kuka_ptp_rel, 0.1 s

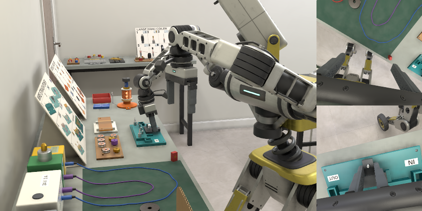R joints 21 118 -54 116 -70 66 19, 207 -487 852, -21 7 -98, 32 95 0, 24. L joints 117 3 -84 89 -63 98 -91, 335 -67 1077, 0 0 -100, 0 -100 0, 110. Torso joints 347. Base. Camera 956 931 1413, -46 -84 -28, -88 48 -1

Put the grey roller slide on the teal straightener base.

R: PTP_REL {A1 -0.20, A2 -0.30, A3 -0.15, A4 -0.06, A5 -0.30, A6 -0.31, A7 0.15}
R: GRIP(0.0)
